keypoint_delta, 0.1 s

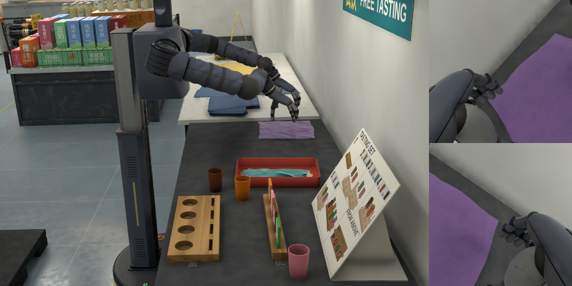R 278 691 2157, 1 100 2, 100 -1 -9, 75, tips 15 2 124, 21 92 126, 4 92 125, -13 92 122, -27 92 108. L 316 691 2349, 1 100 -3, -95 1 31, 76, tips 15 -2 124, 21 -92 126, 4 -92 125, -12 -93 122, -27 -90 109. Base. Camera 785, -1 35 94, 100 4 0

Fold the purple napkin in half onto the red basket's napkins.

R512522508503500494495500506t500500500i500499500m500499500r500499500l500502500 L495522511501500491498501514t500500500i500500500m500500500r500499500l499497498 B500500500
